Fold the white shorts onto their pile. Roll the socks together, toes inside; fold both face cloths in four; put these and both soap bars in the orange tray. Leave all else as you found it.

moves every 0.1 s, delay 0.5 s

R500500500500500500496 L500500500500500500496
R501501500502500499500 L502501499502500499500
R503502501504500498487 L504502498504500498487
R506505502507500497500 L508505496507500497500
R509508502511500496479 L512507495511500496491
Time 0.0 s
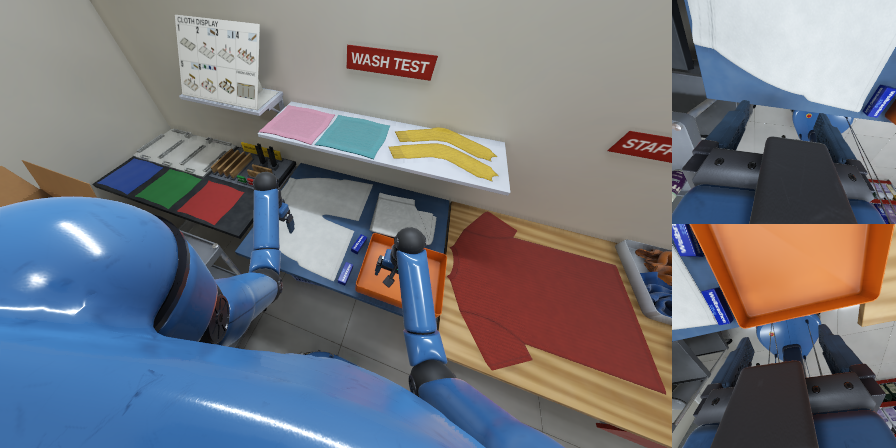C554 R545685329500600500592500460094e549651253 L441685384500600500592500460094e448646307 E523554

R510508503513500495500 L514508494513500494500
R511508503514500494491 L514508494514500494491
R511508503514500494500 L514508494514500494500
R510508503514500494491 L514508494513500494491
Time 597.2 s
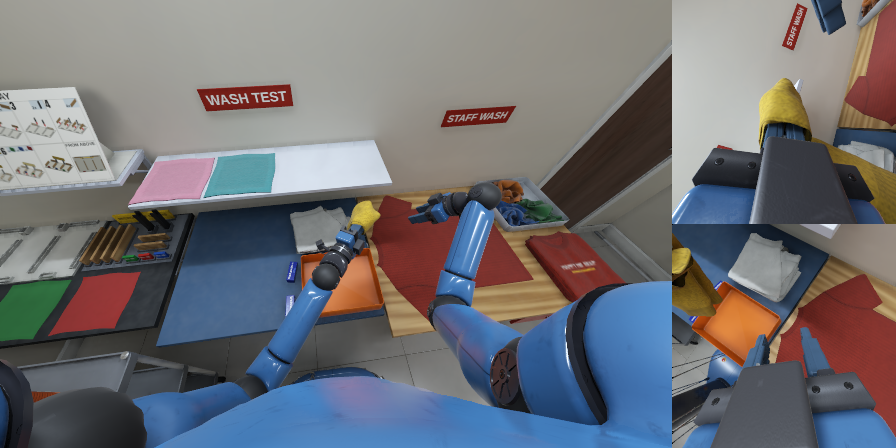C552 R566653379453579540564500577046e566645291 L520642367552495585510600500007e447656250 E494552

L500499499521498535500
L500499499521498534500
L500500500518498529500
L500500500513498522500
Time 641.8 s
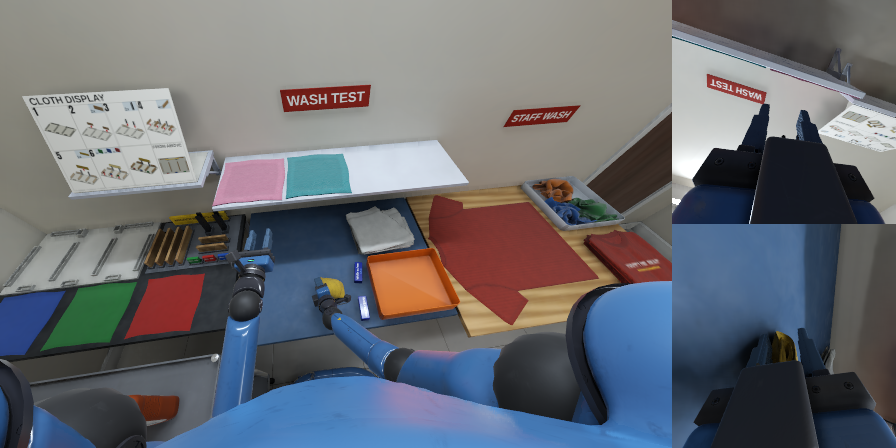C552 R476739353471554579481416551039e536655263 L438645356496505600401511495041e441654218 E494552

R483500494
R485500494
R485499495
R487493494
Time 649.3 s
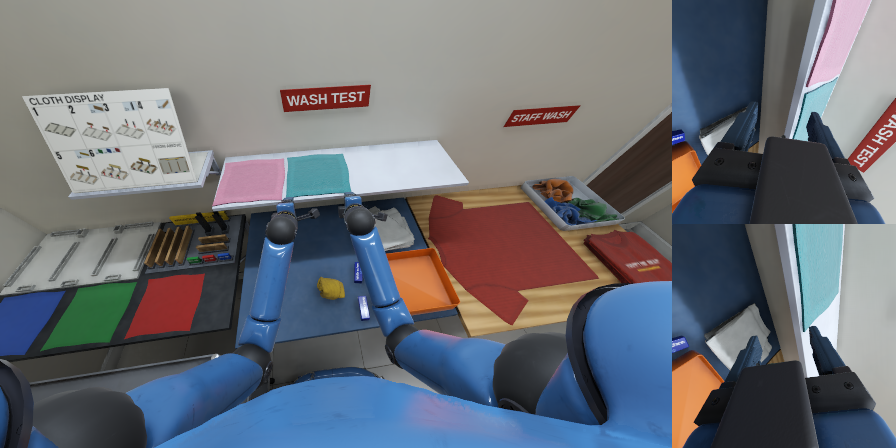C552 R508652391493558581494418557069e538652276 L457652385492557582495418557072e446652266 E494552

R500500504 L500500505
R499501504 L500501505
R499501505 L499501505
R500501505501500501500 L499500505
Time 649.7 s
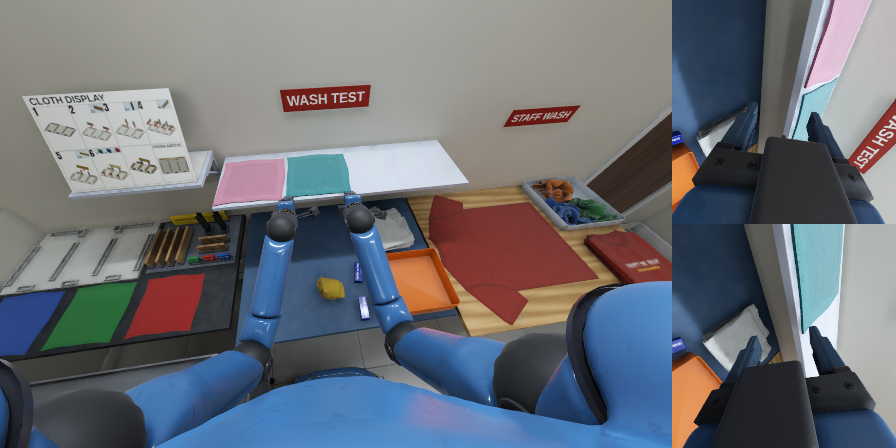C552 R508652393493558581494418557069e538652278 L457652387492557582495418557072e447652268 E494552

R500501505 L499501505
R499501505500500500500 L500501505
R499501505 L500501505500501500500
R499501505 L499501505
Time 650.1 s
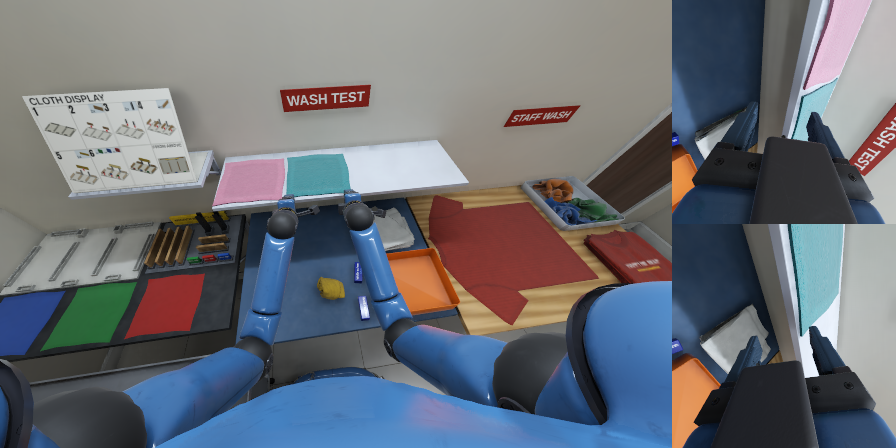C552 R508653396493558581494418557069e537651279 L456653390492557582495418557072e447651270 E494552

R500501505 L499501505
R500501505 L500501505
R500501505 L500501505
R500501505 L500501505
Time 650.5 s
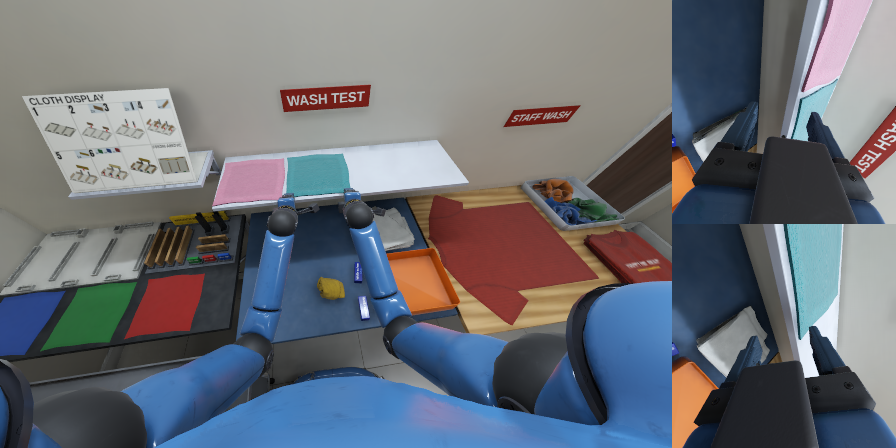C552 R508653398492557582495418557069e537651281 L456653392492557582495418557072e447651272 E494552

R499501505 L500501505
R499501505 L500501505
R499501505 L499502505
R500502505 L499502504
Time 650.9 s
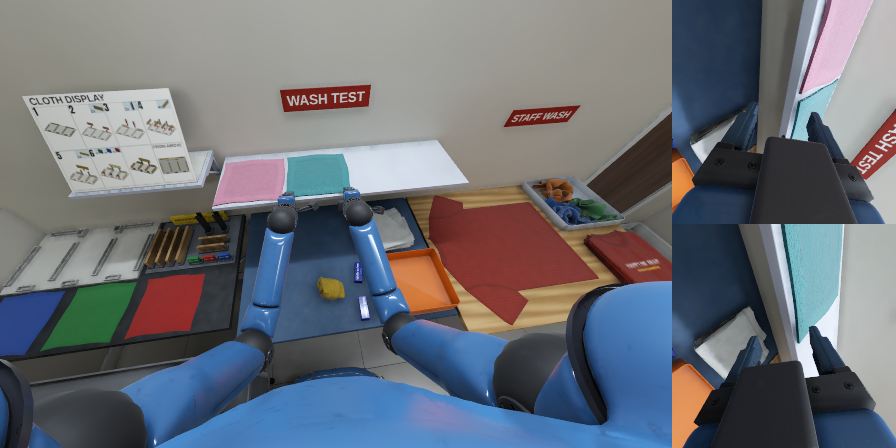C552 R508654400492557582495418557069e537650282 L456654394493557582495418557072e447650273 E494552

R500502505 L500501504
R500501505 L500502505
R500501505 L499502505
R499502505 L499501505
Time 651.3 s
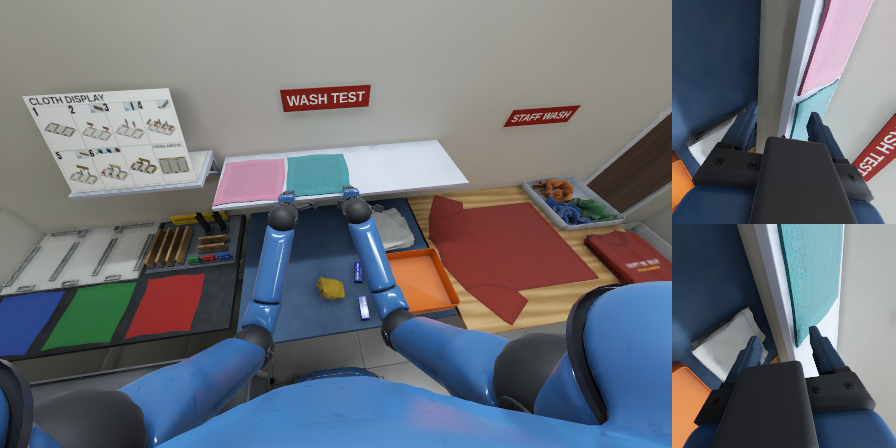C552 R507654403492557582495418557069e536649284 L456654397493557582495418557072e447649275 E494552

R499502505 L499501505
R499501504 L499502504
R500501504 L500502504
R500502504 L500502504
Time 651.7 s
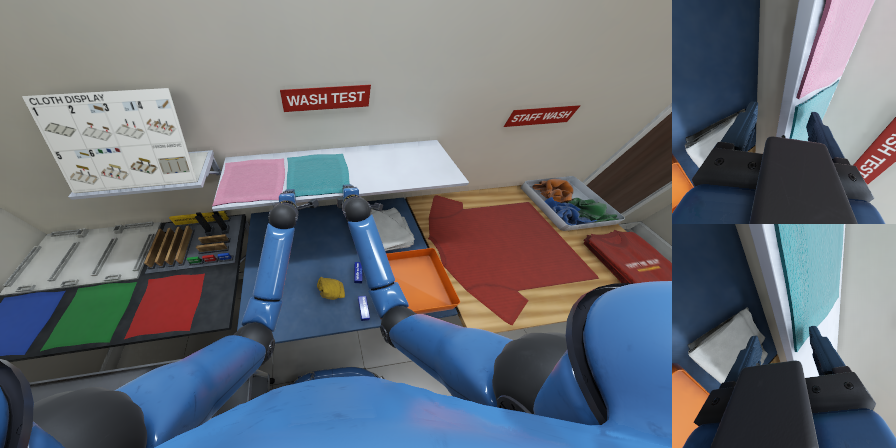C552 R507655405492557582495418557069e536648286 L456655399493557582495418557072e447648277 E494552

R500502504 L500501503
hold
hold
L500500500
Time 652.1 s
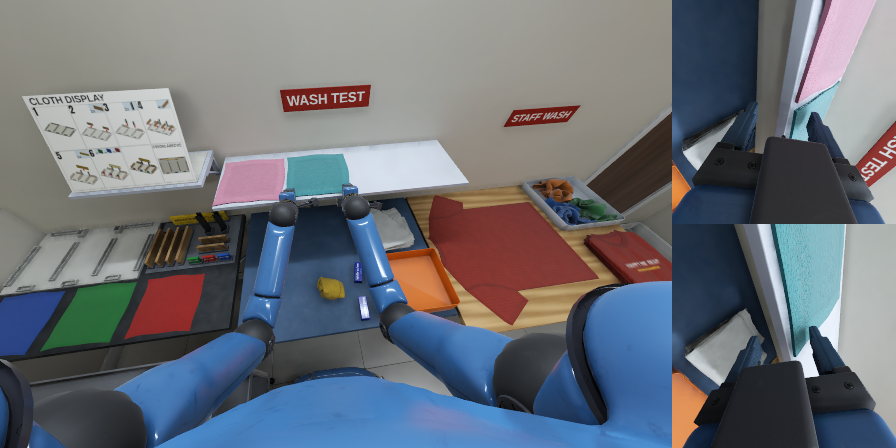C552 R507656408492557582495418557069e536648287 L455656401493557582495418557072e447648278 E494552

hold
hold
hold
L500500500
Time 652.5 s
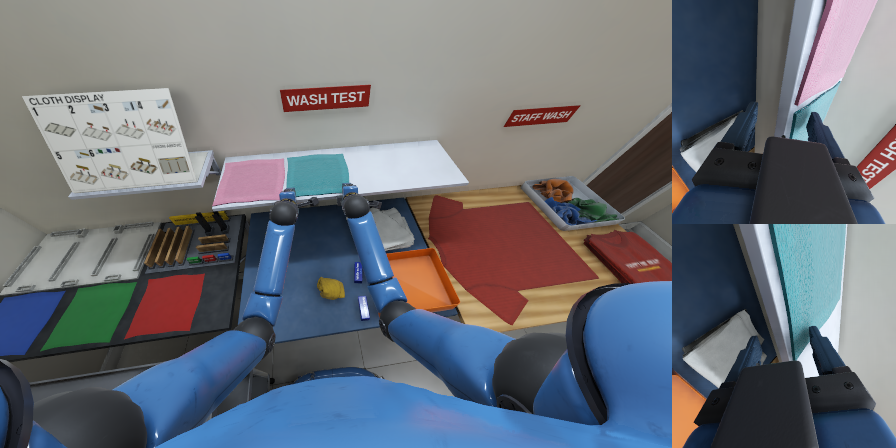C552 R507657409493557582495418557069e535647289 L455657403493557582495418557072e447647279 E494552

R500501500 L500501500
L500502500
R500501499
L500501499
L500502499
R500500500
R500501500
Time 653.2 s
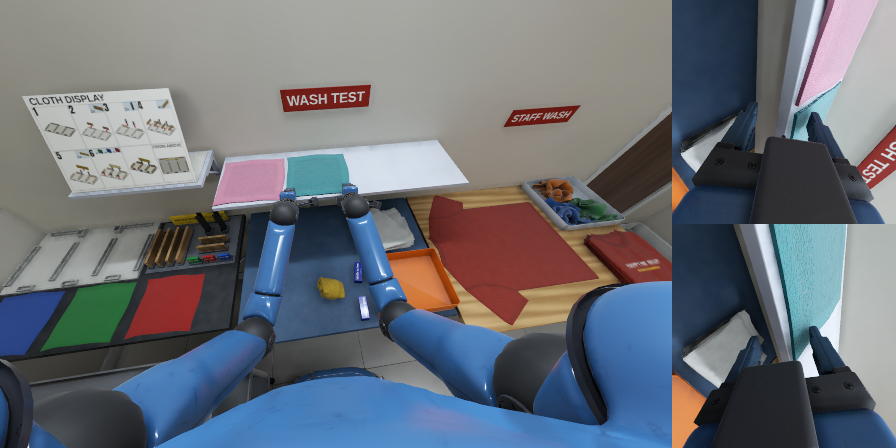C552 R507657409492557582495418557069e535647289 L455657403493557582495418557072e447647279 E494552

L500501500
R500501500 L500502500
hold
hold
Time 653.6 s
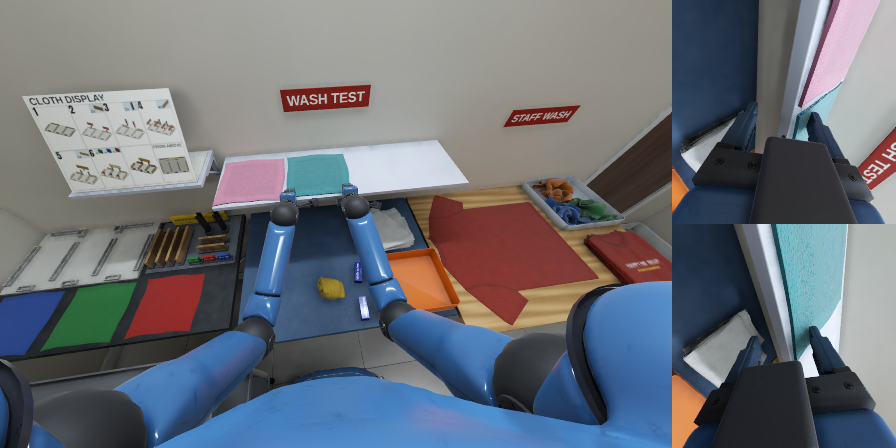C552 R507658409492557582495418557069e535647288 L455658403493557582495418557072e447647279 E494552

L500502500
hold
hold
R500502500
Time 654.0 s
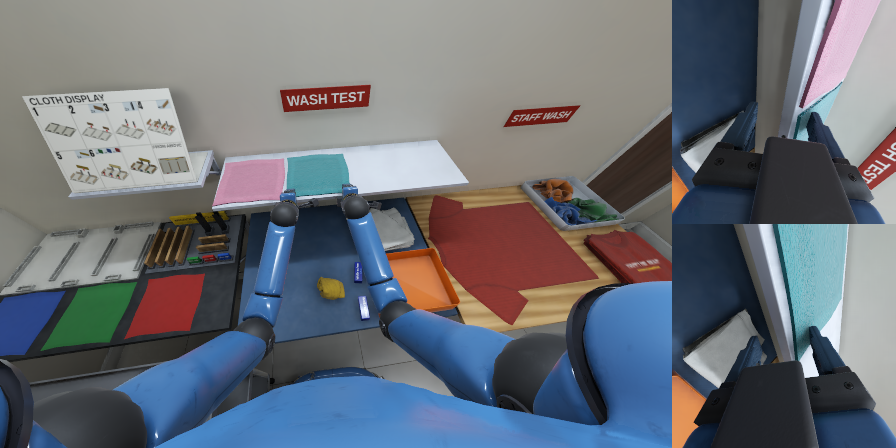C552 R507658409492557582495418557069e535647288 L455658403493557582495418557072e447647279 E494552

R500503500
R500502499 L500502498
R500502497 L500502496
R500502494 L500501494
R501501492 L501501492
R501501491 L501501491
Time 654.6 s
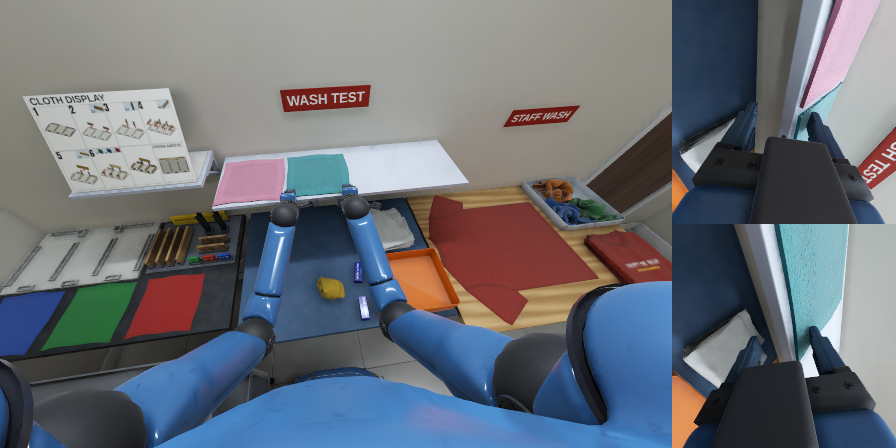C552 R507658409492557582495418557069e536647288 L455659403493557582495418556072e447647279 E494552

R501501491 L501501491
R501501491 L501502491
R501502491 L501502491
R501501492 L501501491
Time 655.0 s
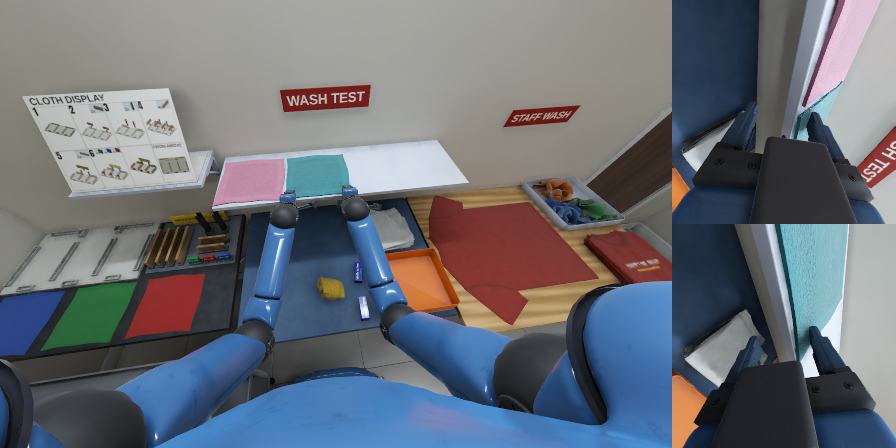C552 R507658408492556582495417556070e536648287 L455659401493557582495418556072e447648278 E494552

R501501492 L501501491
R501502493 L501501492
R501501494 L501501494
R501501496 L501502496
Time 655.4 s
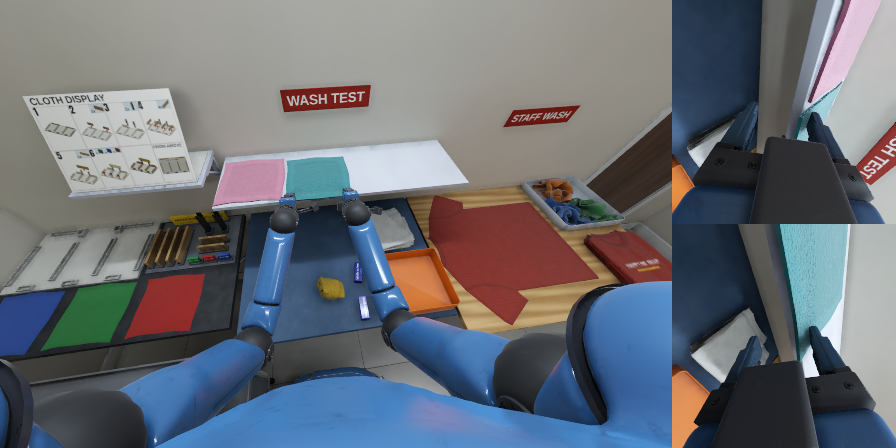C552 R507658404492557582495418556069e537649284 L456659397493557582495418556072e447650275 E494552

R500501498 L501501497
R500501499
hold
hold
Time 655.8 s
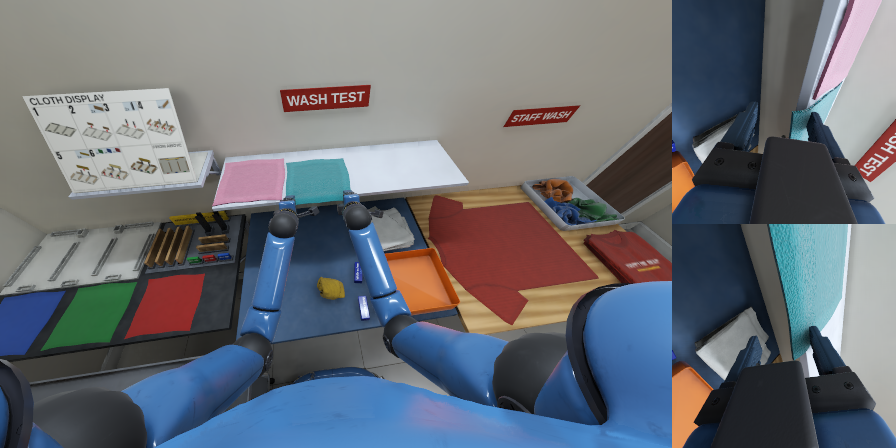C552 R508658400492556582495417556069e537651281 L456658394493557582495418557072e447651271 E494552

hold
R500501500500500500497 L500501500500500500494
R500500501504500500500 L500500502504501500500
R500499502508501501500 L500498503508501501490
R499498503511501501492 L499497503510501501500
R499497503512501501489 L500499502511502501495
R500498503511501501500 L500498503512502501500
